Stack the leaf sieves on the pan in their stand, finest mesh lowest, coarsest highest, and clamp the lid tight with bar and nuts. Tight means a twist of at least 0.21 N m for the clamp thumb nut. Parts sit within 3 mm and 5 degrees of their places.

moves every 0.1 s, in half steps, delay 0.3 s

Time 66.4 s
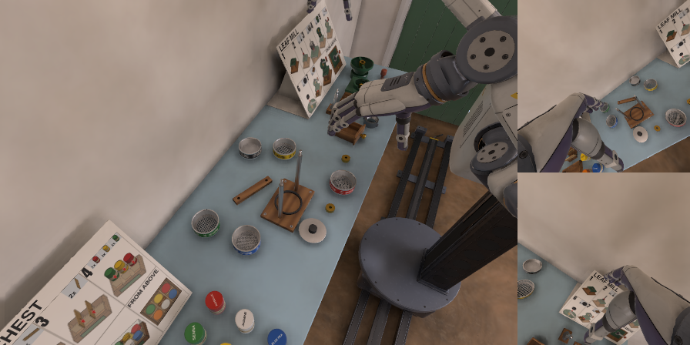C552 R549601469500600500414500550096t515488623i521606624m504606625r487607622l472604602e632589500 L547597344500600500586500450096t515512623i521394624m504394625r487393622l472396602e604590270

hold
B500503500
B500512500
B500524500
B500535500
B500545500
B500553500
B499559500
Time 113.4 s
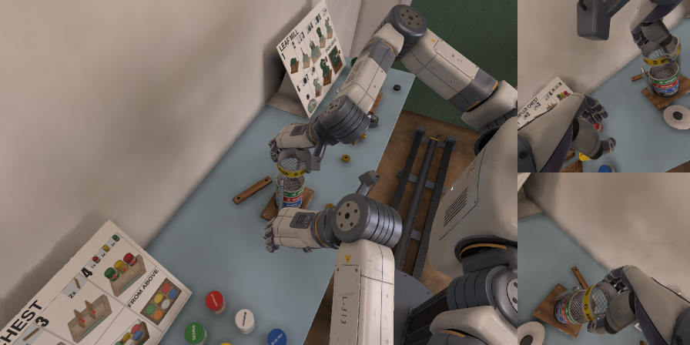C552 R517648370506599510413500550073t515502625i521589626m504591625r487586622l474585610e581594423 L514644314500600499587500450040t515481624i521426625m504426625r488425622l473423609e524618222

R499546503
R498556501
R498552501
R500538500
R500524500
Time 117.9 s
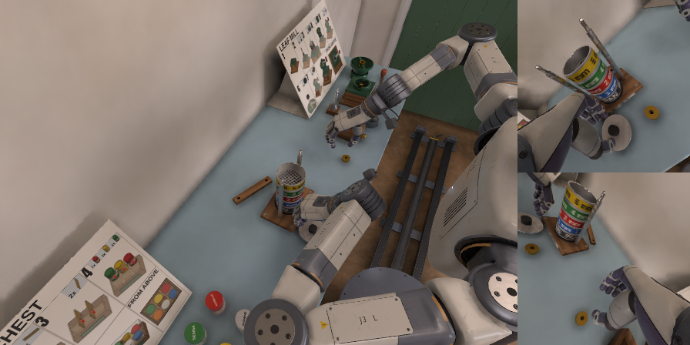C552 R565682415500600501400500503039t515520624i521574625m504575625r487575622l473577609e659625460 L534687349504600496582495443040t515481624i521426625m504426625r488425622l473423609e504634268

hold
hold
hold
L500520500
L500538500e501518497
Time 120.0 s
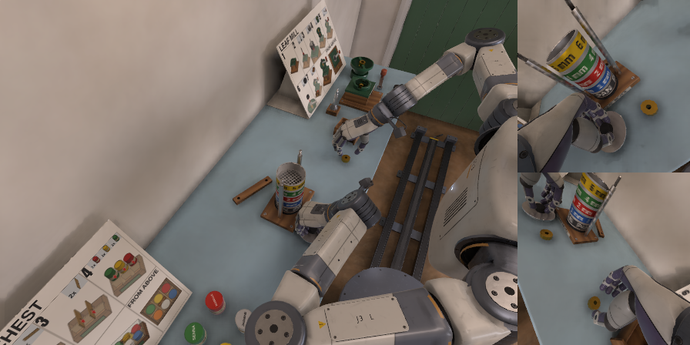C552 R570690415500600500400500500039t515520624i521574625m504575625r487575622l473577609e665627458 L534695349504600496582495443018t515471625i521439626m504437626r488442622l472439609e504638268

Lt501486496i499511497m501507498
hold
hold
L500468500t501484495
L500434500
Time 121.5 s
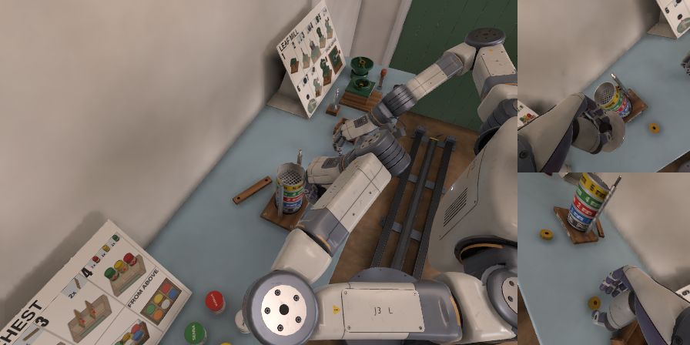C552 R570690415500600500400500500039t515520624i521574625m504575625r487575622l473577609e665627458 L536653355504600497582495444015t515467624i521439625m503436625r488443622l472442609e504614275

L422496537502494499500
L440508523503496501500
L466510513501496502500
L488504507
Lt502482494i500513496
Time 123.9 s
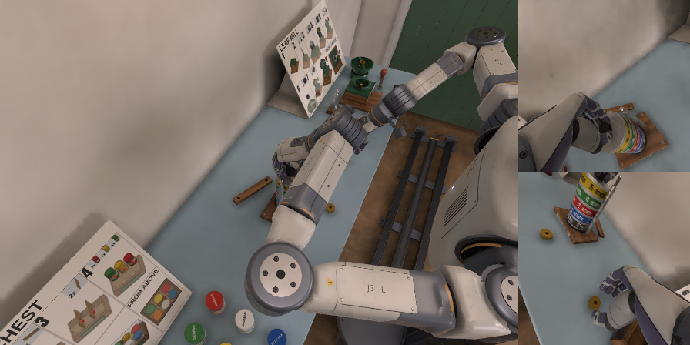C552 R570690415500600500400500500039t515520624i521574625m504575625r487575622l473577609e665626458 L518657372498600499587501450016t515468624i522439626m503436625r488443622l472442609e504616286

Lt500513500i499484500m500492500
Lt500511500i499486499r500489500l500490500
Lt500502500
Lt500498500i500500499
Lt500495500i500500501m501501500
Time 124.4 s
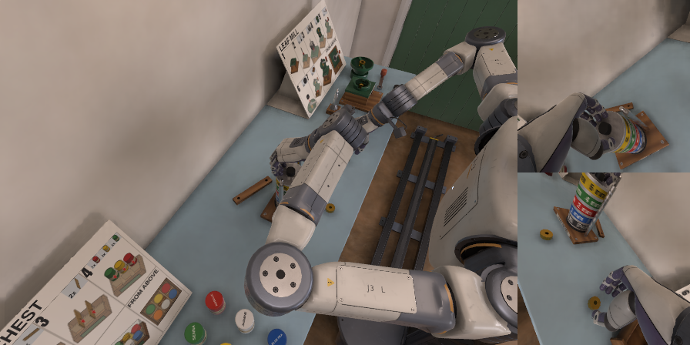C552 R570690415500600500400500500039t515520624i521574625m504575625r487575622l473577609e665626458 L518658372498600499587501450042t515482624i521424625m503425625r488431622l472426609e504616286

Lt501489499i500504501m501503500
Lt501483497i500507500m500504499
Lt501483496i500510499m500505499
Lt499508501i500502500m500498500
Lt499515503
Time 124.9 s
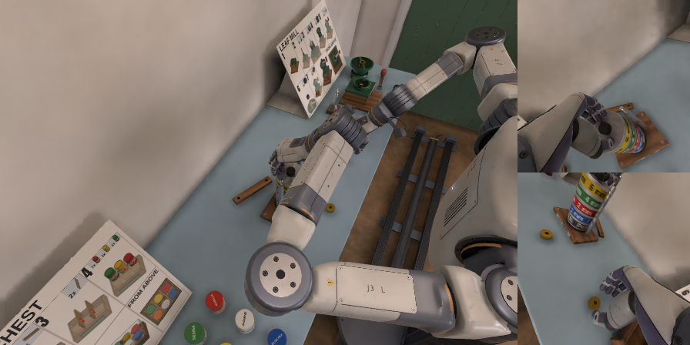C552 R570690415500600500400500500039t515520624i521574625m504575625r487575622l473577609e665626458 L518658372498600499587501450036t515476624i521422625m504427625r488425622l472424610e504616286

Lt499516503
L499488503500506500500t500506500
L496464506499516503500t500503500
L487450516500526506500t500499500
L477464535500534506500
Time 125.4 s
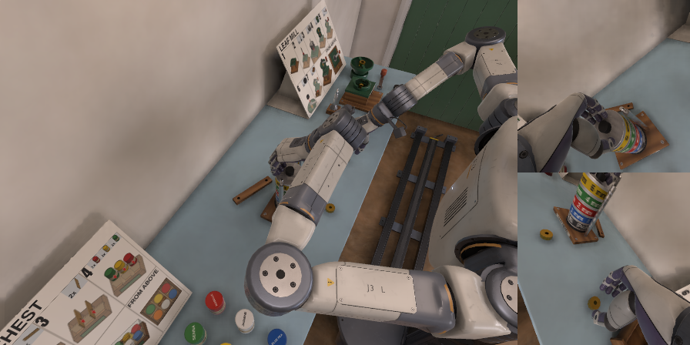C552 R570690415500600500400500500039t515520624i521574625m504575625r487575622l473577609e665626458 L518657372498600499587501450039t515480624i521426625m504426625r488425622l472424610e504616286

L460492547500536506500
L444524554500536506500
L432546546502536506500e496536495
L425558527502536506500e495536476
L417562508503538507500
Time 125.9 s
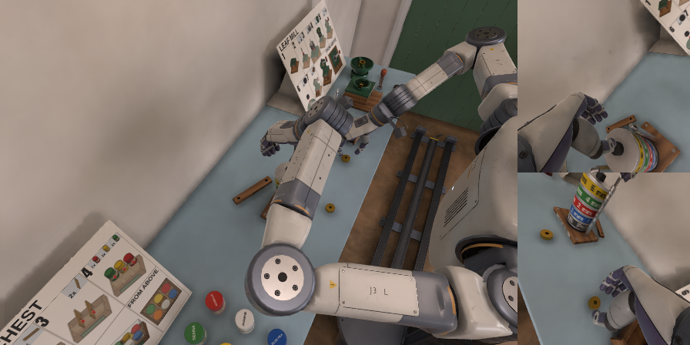C552 R571690415499600500400499500039t515520624i521574625m504575625r487575622l473577609e665626458 L513650379494600499572504431040t515481624i521426625m504426625r488425622l472424610e504614285

L418562489503538507500
L424560469501536508500
L430556448501536508500
L444556438502536506500
L461562442502536506500
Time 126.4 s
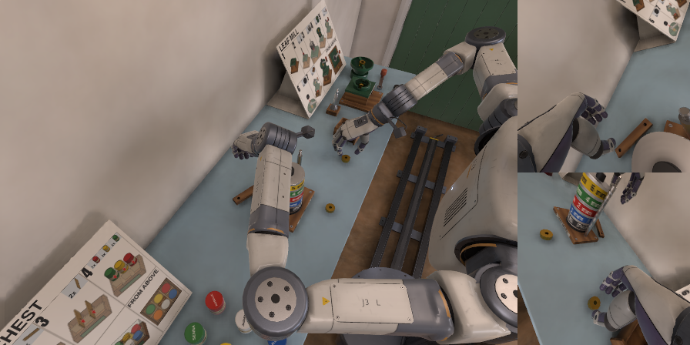C552 R570690415499600500400499500039t515520624i521574625m504575625r487575622l473577609e665626458 L493664385488599503544508410040t515481624i521426625m504426625r488425622l472424610e503624279

L473570457501534508500
L484574474500530506500
L494562490500524504500e504526494
L499534496e502510495
R500500500 L502510499501504502500e500502500
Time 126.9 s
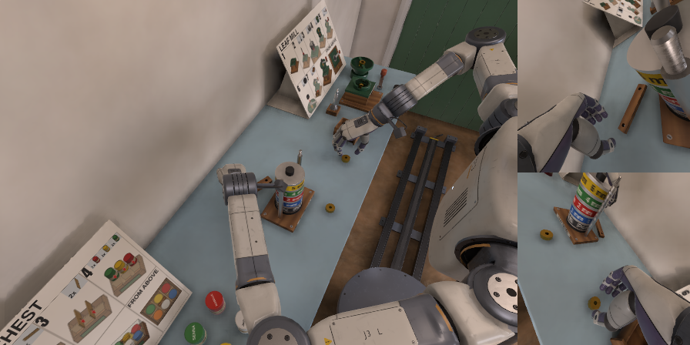C552 R570690415499600500400499500039t515520624i521574625m504575625r487575622l473577609e665626458 L478682371483598509508510401040t515481624i521426625m504426625r488425622l472424610e504634263

L502502499
hold
hold
hold
L500522500
L500542500
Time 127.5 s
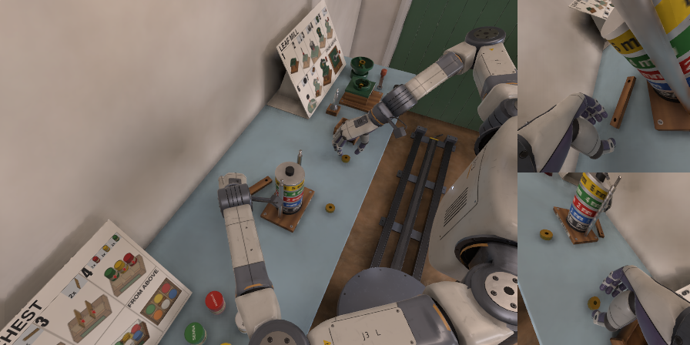C552 R570690415499600500400499500039t515520624i521574625m504575625r487575622l473577609e665626459 L478689370482598511499511401040t515481624i521426625m504426625r488425622l472424610e505638262

L500538500
L498522501
L500512500
L498506501
L490504506
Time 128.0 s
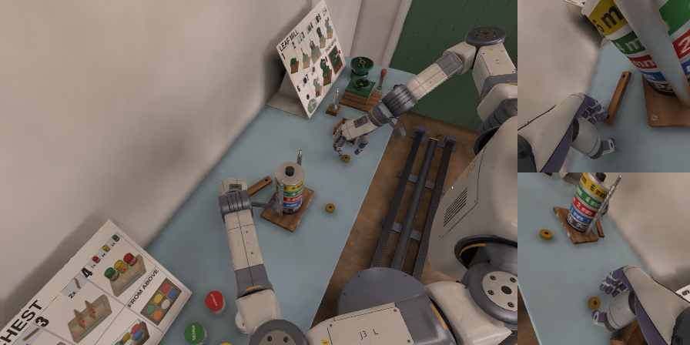C552 R570690415500600500400500500039t515520624i521574625m504575625r487575622l473577609e665626459 L478696370482598510500510401040t515481624i521426625m504426625r488425622l472424610e505640263

L481502512
L475502514
L475502514
L475502514i501499500
L475502514
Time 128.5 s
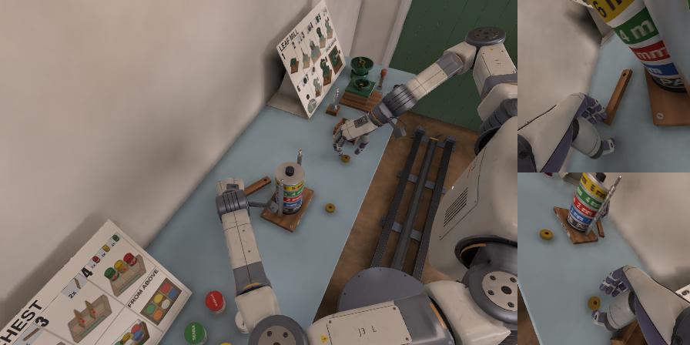C552 R570690415499600500400499500039t515520624i521574625m504575625r487575622l473577609e665626459 L476697371482598511500511401040t515481624i521426625m504426625r488425622l472424610e505642265

L473502515
L474502516e497494525
L475502514i500498501m499500501e497496525
L475502514
L473502515i499498501
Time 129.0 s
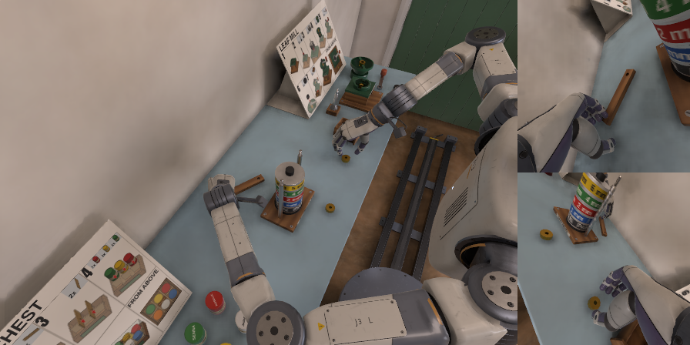C552 R570690415500600500400500500039t515520624i521574625m504575625r487575622l473577609e665626459 L469697375482598511500511401040t515481625i522426625m504426625r488425622l472424610e505643271

L473502515
L477498513i499499500
L483490511m501500500
L490474506
L497462503
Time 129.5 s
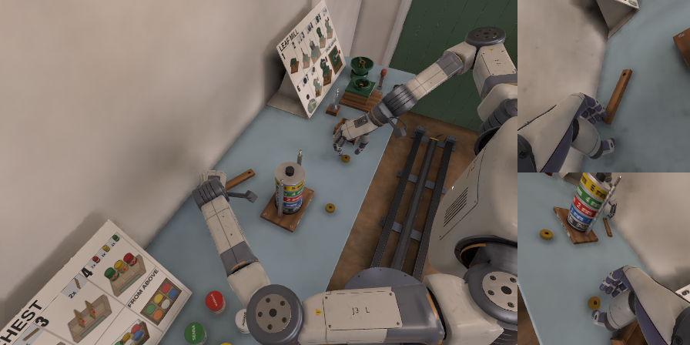C552 R570690415500600500400500500039t515520624i521574625m504575625r487575622l473577609e665626459 L462697379482598511500511401041t515481625i521425626m503426626r488425622l472424610e504643278

L500472500i501501500
L500488500
hold
hold
L500500500
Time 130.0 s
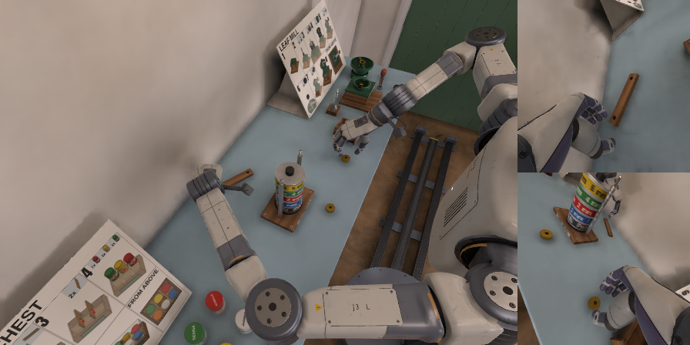C552 R570690415499600500400499500039t515520624i521574625m504575625r487575622l473577609e665626459 L460691380482598510500510401041t515481625i521425626m504426626r488425622l472424610e504641280

hold
L503500501499498498500
L514500508498488494500
L528498517499476492500
L532498522498470490500e497476508
L531500525496470491500
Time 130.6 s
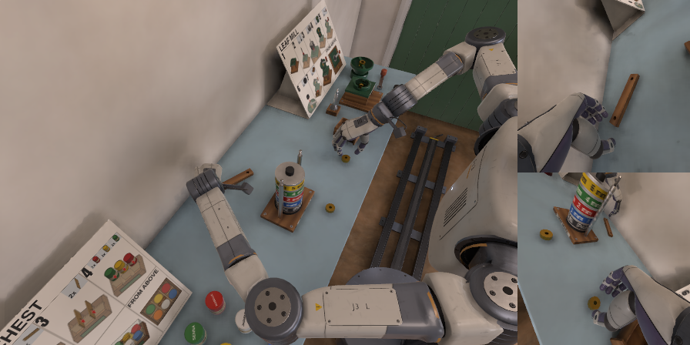C552 R570690415500600500400500500039t515520624i521574625m504575625r487575622l473577609e665626459 L460691381483598510502510401040t515481625i521425626m504426626r488425622l472424610e504640280

L528498528496470491500
L528500528498470488500
L525500531498468488500
L523500532498470490500
L519498533498472490500
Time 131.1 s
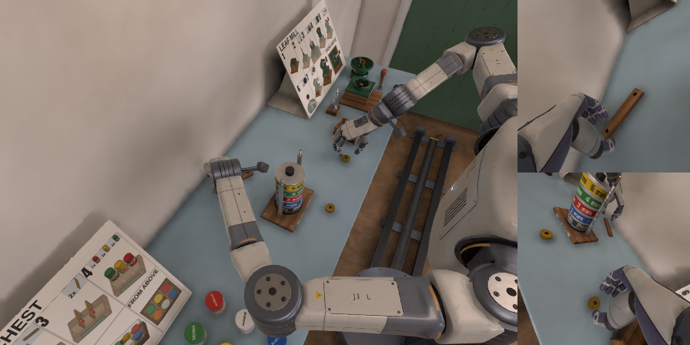C552 R570690415500600500400500500039t515520624i521574625m504575625r487575622l473577609e665626459 L469690387490599504529506405040t515481625i521426626m504426626r488425622l472424610e503636283

L516498530496474491500
L510500520498482494500
L503500507
hold
hold
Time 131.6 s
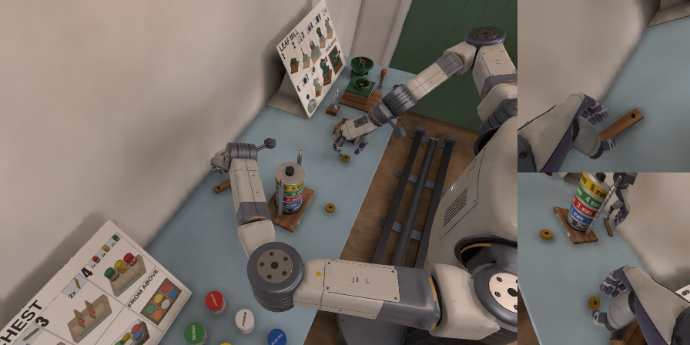C552 R570690415500600500400500500039t515520624i521574625m504575625r487575622l473577609e665626459 L474690395499600500552501415040t515481625i521426626m504426626r488425622l472424610e504634293

L500518500
L500536500e501512504
L500540500
L498530501
L500520500
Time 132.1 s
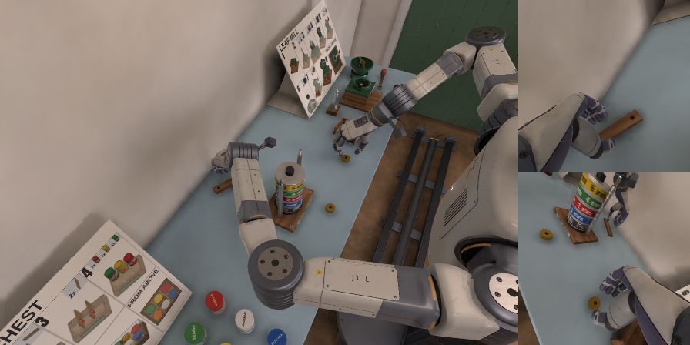C552 R570690415500600500400500500039t515520624i521574625m504575625r487575622l473577609e665626458 L474691396500600500555500416040t515481625i521426626m504426626r488425622l472424610e505634294

L500510500
hold
hold
hold
Lt500488500i500514500m500513500r500513500l501511500
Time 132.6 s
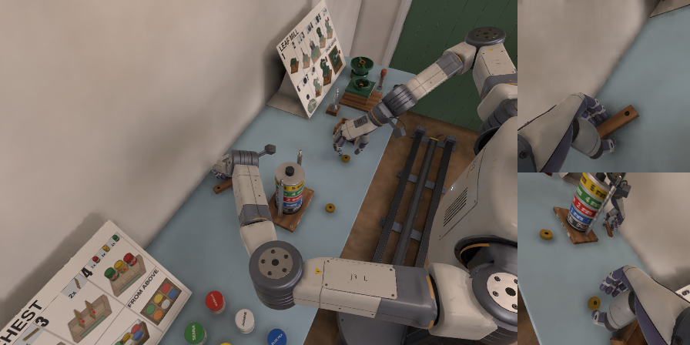C552 R570690415500600500400500500039t515520624i521574625m504575625r487575622l473577609e665626459 L474699396500600500555500416040t515481625i521426626m504426626r488425622l472424610e505637295

hold
Lt500488500i499515499m500514499r500513499l500511499
Lt500495500i499506499m500504499l500506499
Lt501489496i499507497m500502498r500502499l500507500
Lt502477492i500511496m500503498r500502499
L500502500t503469487i500515494m500506497
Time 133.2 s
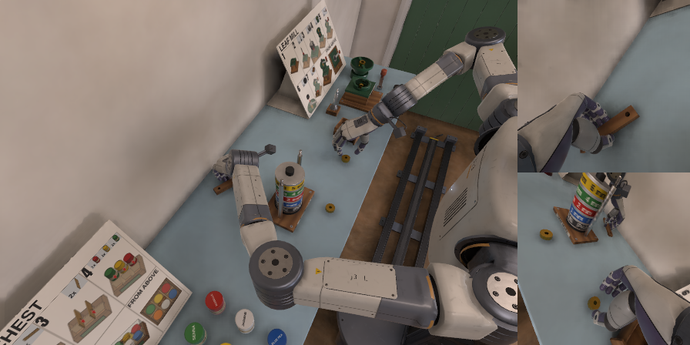C552 R570690415500600500400500500039t515520624i521574625m504575625r487575622l473577609e665626459 L474698396500600500555500416020t515473626i521438626m504438626r488438622l472436609e505637295

Lt503471489i499516494m500507497
Li499518494m500508497l500502500
Lr500503499
Lt502472489i499519493
hold
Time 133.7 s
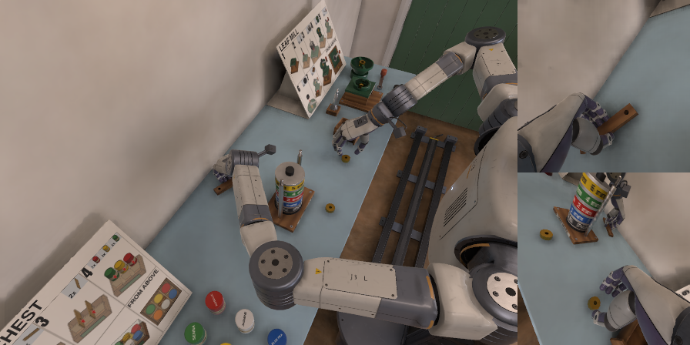C552 R570690415500600500400500500039t515520624i521574625m504575625r487575622l473577609e665626459 L474699396500600500555500416018t516470624i521437626m504437625r487438622l472442609e505637295

hold
L502468499500494500500
L501432497500490500500
L505408496500488500500e495448491
L512404491500486500500t501472489m501508497
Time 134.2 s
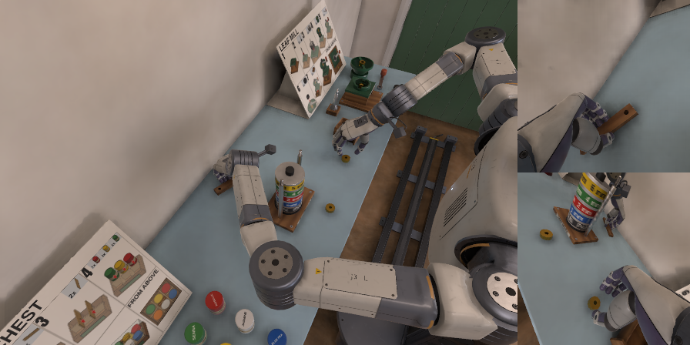C552 R570690415500600500400500500039t515520624i521574625m504575625r487575622l473577609e665626459 L475698396500600500555500417018t516471624i521437626m503438625r487438622l472443609e505638295

L525408482500484500500
L539418472500484500500
L554430462498486501500
L565440458498486501500e499458464
L571446457499486498500e501458470
